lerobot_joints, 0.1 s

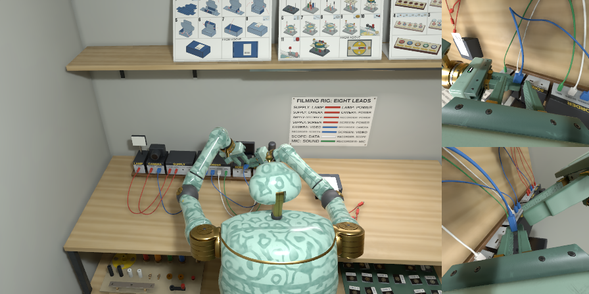R joints 85 9 -49 68 101 -68 79, 689 74 163, 29 83 -48, 16 45 88, 11. L joints 92 21 -42 75 117 -119 70, 657 97 197, 20 -51 -84, 32 84 -44, 36. Torso joints 186. Base. Camera -759 127 1262, 82 4 -57, 2 -100 -4
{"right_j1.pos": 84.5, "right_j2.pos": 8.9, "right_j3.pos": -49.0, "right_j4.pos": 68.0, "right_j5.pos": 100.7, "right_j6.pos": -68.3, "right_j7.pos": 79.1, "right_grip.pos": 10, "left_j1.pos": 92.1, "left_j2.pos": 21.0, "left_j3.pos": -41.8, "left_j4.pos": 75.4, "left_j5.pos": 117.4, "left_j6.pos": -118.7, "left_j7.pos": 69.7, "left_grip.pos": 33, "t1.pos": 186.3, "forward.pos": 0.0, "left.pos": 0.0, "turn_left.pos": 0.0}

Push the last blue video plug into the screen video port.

{"right_j1.pos": 84.5, "right_j2.pos": 8.9, "right_j3.pos": -49.0, "right_j4.pos": 68.0, "right_j5.pos": 100.7, "right_j6.pos": -68.3, "right_j7.pos": 79.0, "right_grip.pos": 0, "left_j1.pos": 91.8, "left_j2.pos": 21.0, "left_j3.pos": -41.7, "left_j4.pos": 75.5, "left_j5.pos": 117.0, "left_j6.pos": -118.4, "left_j7.pos": 69.4, "left_grip.pos": 33, "t1.pos": 186.3, "forward.pos": 0.0, "left.pos": 0.0, "turn_left.pos": 0.0}
